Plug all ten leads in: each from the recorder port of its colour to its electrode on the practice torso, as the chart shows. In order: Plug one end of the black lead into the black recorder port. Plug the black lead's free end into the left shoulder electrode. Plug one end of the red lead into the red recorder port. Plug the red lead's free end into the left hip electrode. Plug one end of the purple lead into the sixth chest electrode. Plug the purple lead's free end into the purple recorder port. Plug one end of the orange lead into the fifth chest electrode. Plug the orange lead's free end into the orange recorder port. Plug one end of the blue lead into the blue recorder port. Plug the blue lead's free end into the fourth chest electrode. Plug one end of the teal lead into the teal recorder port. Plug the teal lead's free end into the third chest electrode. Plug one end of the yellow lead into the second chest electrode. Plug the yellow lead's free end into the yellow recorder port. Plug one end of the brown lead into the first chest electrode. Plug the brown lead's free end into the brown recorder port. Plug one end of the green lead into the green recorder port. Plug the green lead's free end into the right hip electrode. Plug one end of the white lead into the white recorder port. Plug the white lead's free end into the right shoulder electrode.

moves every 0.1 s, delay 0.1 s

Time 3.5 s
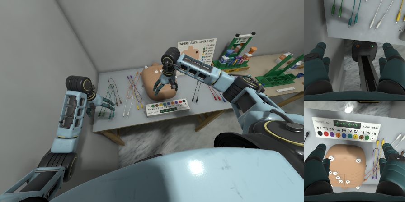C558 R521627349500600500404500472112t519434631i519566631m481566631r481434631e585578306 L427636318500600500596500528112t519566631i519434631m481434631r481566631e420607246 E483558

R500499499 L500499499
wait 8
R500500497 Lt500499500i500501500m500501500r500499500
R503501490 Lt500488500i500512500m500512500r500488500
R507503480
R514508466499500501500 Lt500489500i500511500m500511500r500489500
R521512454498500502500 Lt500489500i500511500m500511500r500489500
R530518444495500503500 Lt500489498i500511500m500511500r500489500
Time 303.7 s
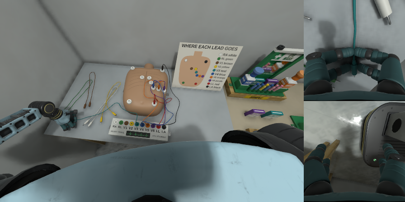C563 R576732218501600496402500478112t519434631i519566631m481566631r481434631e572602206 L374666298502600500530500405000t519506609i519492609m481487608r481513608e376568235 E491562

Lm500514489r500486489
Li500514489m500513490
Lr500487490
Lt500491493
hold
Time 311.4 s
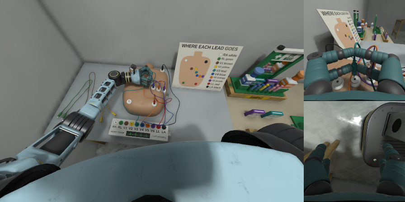C563 R576732218501600495402500478112t519434631i519566631m481566631r481434631e572602206 L504618353599506516515502401000t519505608i519494608m481489607r481511607e431598272 E491562

L500506499
L500505499
L500504499
hold
hold
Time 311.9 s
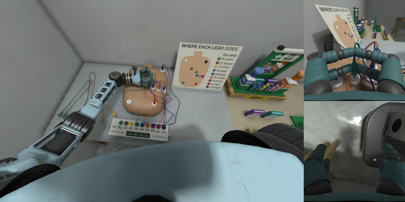C563 R576732218501600495402500478112t519434631i519566631m481566631r481434631e572602206 L504621353598508516515502401000t519505608i519494608m481489607r481511607e432598272 E491562

hold
hold
L498503499
L497505500
L497507500
L498508500
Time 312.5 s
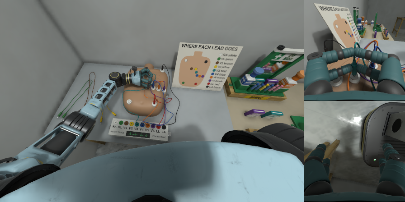C563 R576732218501600495402500478112t519434631i519566631m481566631r481434631e572602206 L504622353598508516515502401000t519505608i519494608m481489607r481511607e432598272 E491562

L499509499
L499510499
L499510500
L499511500
hold
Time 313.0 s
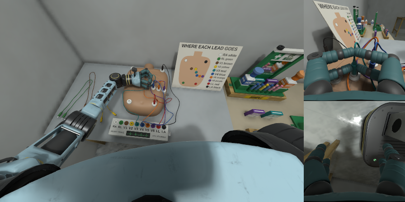C563 R576732218501600496402500478112t519434631i519566631m481566631r481434631e572602207 L504623353598508515515503401000t519505608i519494608m481489607r481511607e433598273 E491562

hold
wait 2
L500503500t500492493i500512489m500512491r500488491
L500500500t500499497i500505495m500506496r500494496
L500499500t500508500i500494499m500497500r500503500
L499500499t500513501i500488501m500493502r500507502
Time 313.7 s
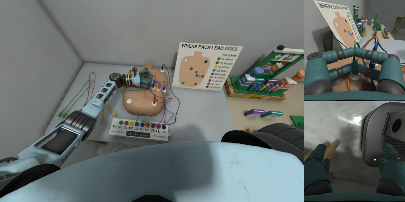C563 R576732218501600496402500478112t519434631i519566631m481566631r481434631e572602207 L504624353598508515515502401000t519505607i519494608m481489607r481511607e433598273 E491562

L495500499t500513502i500487502m500492502r500508502
L489498498t500508501m500493502r500507502e491499499
L484494497t500502501i500496501m500497501r500503501
L482488496
L485473497499500504500m500501500r500499500
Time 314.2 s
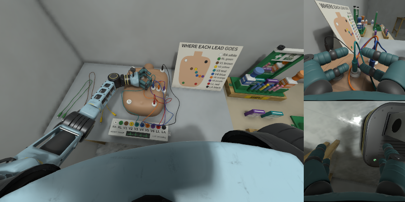C563 R576732218501600495402500478112t519434631i519566631m481566631r481434631e572602206 L501623352598508516515502401021t519519609i519482609m481481609r481519609e430598272 E491562

L491458497498500509500
L492454496497498517500
L491461492495494524500
L485473486493488528500
L481484480492483528500
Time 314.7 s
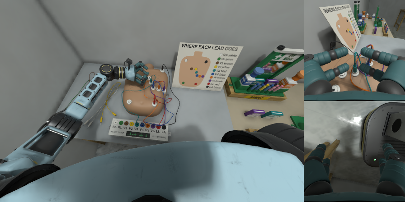C563 R576732218501600495402500478112t519434631i519566631m481566631r481434631e572602206 L497611351596523517517502402020t519518609i519482609m481482609r481518609e418595270 E491562

L478491474491479527500
L477494470490476524500
L477496466489474523500
L475497463487472522500
L473500460485469522500
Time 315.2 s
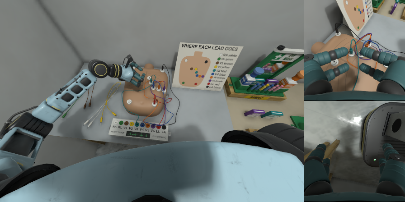C563 R576732218501600495402500478112t519434631i519566631m481566631r481434631e573602206 L488608343574558535543500410020t519518609i519482609m481482609r481518609e399585266 E491562

L469503458483465521500e486485496
L466509460481462519500e492490499
L464515463480460517500
L461521469480459514500
L460526474480458511500
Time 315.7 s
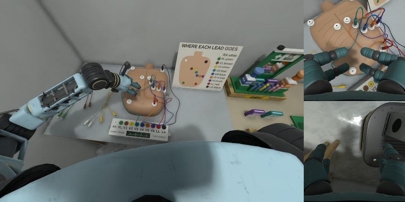C563 R576732218501600495402500478112t519434631i519566631m481566631r481434631e572602206 L476610328537582544578499437020t519518609i519482609m481482609r481518609e393579263 E491562

L459530480480457509500
L459532484481457506500
L458535488481457504500
L457538490482456502500e501508492
L457541492482456500500
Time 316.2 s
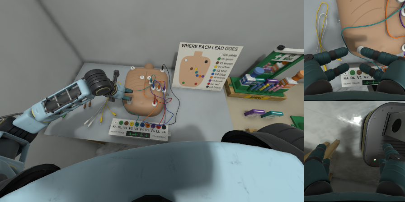C563 R576732218501600495402500478112t519434631i519566631m481566631r481434631e572602206 L460621320506594533599498488020t519518609i519482609m481482609r481518609e393582261 E491562

L458543492483455498500
L459545492485456496500
L460547490486456495500
L464548490488459495500e501517478
L470547489491463495500e511529473
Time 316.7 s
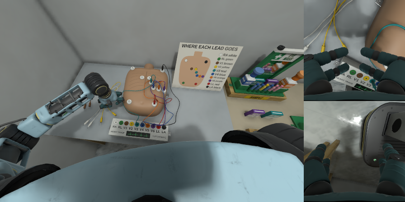C563 R576732218501600495402500478112t519434631i519566631m481566631r481434631e573602206 L443638317496599511589499546020t519518609i519482609m481482609r481518609e393586256 E491562

L477544491494469496500e521538470
L484541491496475497500e526540470
L490532493498483499500e524531477
L495523495e518521485
L498513497e511512491
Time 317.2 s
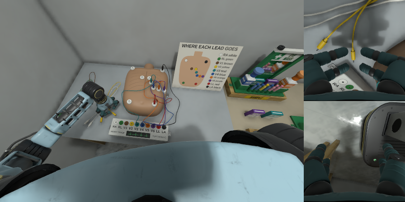C563 R576732218501600495402500478112t519434631i519566631m481566631r481434631e573602206 L434655314500600500563500577020t519518609i519482609m481482609r481518609e399598246 E491562

hold
hold
hold
hold
hold
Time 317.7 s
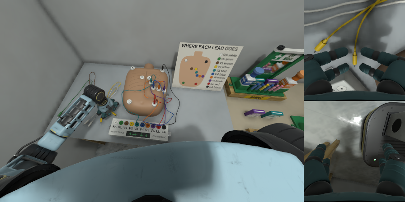C563 R576732218501600495402500478112t519434631i519566631m481566631r481434631e573602206 L434658313499600501561500580020t519518609i519482609m481482609r481518609e402601244 E491562

hold
hold
L501500501
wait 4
L500503499
L501508499e506505496
L501513499e511509494
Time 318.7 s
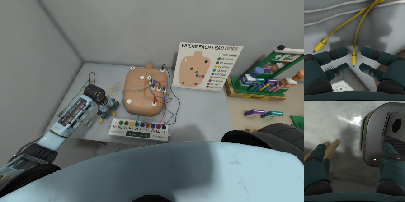C563 R576732218501600495402500478112t519434631i519566631m481566631r481434631e573602206 L434658313499600501561500580020t519518609i519482609m481482609r481518609e402601244 E491562

L501516500501500500500e515512493
L500517500e515512493
L500516500e514510494
L500515499e512509495
L500513499e511507496
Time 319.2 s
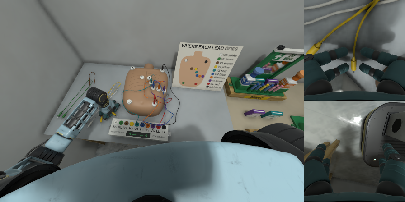C563 R576732218501600495402500478112t519434631i519566631m481566631r481434631e573602206 L434664313499600501561500579020t519518609i519482609m481482609r481518609e407605242 E491562

L500509499
hold
Lt500495500i500505500m500504501r500496501
hold
Lt500495500m500504501r500496501
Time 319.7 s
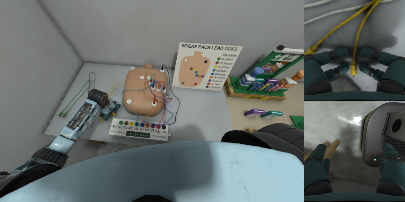C563 R576732218501600496402500478112t519434631i519566631m481566631r481434631e572602207 L434666314499600502561499579019t519517609i519482609m481483608r481517608e409607241 E491562

Lt500495500i500504501m500504501r500496501
Lt500496501i500504501m500504501r500496501
Lt500496501i500504501m500499501r500501501
Lt500496501i500504501
Lt500495500i500504500
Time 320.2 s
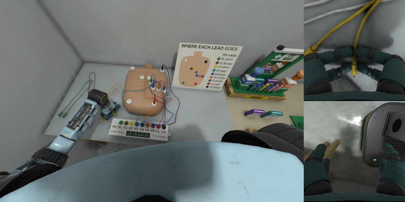C563 R576732218501600496402500478112t519434631i519566631m481566631r481434631e572602207 L434666314499600501561499580004t519509609i519489609m481488608r481512608e409607241 E491562

Lt500495500i500504500
Lt500497500i500504500
Lt500497498i500506497m500505498r500495498
Lt500493494i500511492m500511493r500489493
Lt500490492i500516487m500515489r500484489
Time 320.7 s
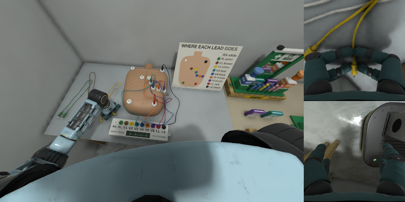C563 R576732218501600496402500478112t519434631i519566631m481566631r481434631e572602207 L434666314499600502561499579000t519506609i519491609m481488608r481512608e409607241 E491562

Lt500491492i500515488
hold
Lm500513491
Lt500492494
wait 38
L500498500
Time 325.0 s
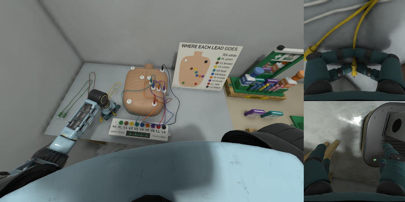C563 R576732218501600496402500478112t519434631i519566631m481566631r481434631e572602206 L434667313499600501561499580000t519504607i519494607m481489606r481511606e409607241 E491562

L500493502e505503500
L500484504500501501500e508504501
L500475508501501502500
L500468511502501503500m500514490
L500463514503501504500
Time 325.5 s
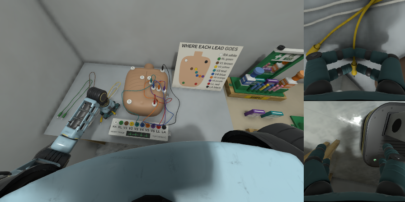C563 R576732218501600495402500478112t519434631i519566631m481566631r481434631e573602206 L434662315498600502561500579000t519504607i519494607m481489607r481510607e411607241 E491562

L500462516503502504500
L501460517504503505500
L501457519504505505500
L501451520505506506500
L500443522506507506500
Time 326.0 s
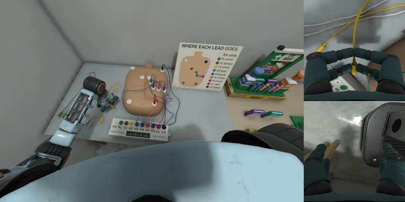C563 R576732218501600495402500478112t519434631i519566631m481566631r481434631e573602206 L434647321493599507564500577000t519504607i519494607m481489608r481510607e411606246 E491562

L500436525507509506500e496483532
L501429528508510507500e496479536
L501425531509512508500e496475539
L501423532511514509500e495471539
L501422532512516509500m500514489e491465538
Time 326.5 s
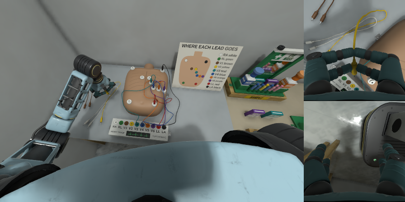C563 R576732218501600495402500478112t519434631i519566631m481566631r481434631e573602206 L434621332485597519574498568000t519504607i519494607m481489608r481510607e410600258 E491562

L500421532513518509500e489461536
L499421532513519508500e488457533
L499421531514520508500e489457529
L499421530514520507500e492458526
L500420529515520507500e495460523
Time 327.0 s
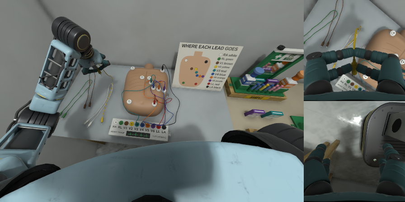C563 R576732218501600495402500478112t519434631i519566631m481566631r481434631e573602206 L434591345481590538588498548000t519504607i519494607m481489608r481510607e407585272 E491562

L500419528516519506500e498462521
L500419527517518506500e498462518
L500418526517517506500
L499418525518515506500
L499418524519513505500
